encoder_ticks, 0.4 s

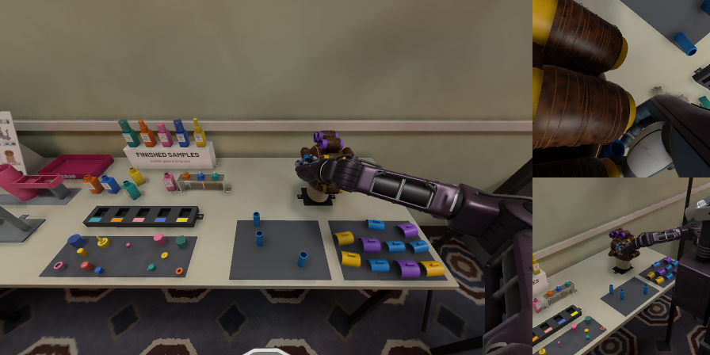R joints 82 51 -92 107 35 -37 -75, 624 -137 968, 100 -2 -3, -1 64 -77, 15, tips 13 24 104, 20 51 105, 5 52 104, -8 36 47, -18 35 42. Torso joints 608. Base. Head 0 42. Camera 133 -3 1336, 74 0 -67, -1 -100 0
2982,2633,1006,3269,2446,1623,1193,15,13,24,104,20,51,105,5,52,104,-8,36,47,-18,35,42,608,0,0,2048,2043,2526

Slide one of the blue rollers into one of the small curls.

2982,2630,1006,3264,2445,1624,1192,14,13,23,104,20,52,105,5,53,104,-8,36,46,-18,35,42,608,0,0,2048,2043,2526
